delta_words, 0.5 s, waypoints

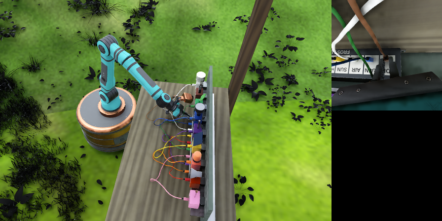R 183 1328 1035, 81 54 -21, 12 21 97, 13. Base. Camera 2198, 1 77 64, 100 -2 0

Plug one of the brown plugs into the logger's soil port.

R right 0 tipaway 0 close 13 B500500500
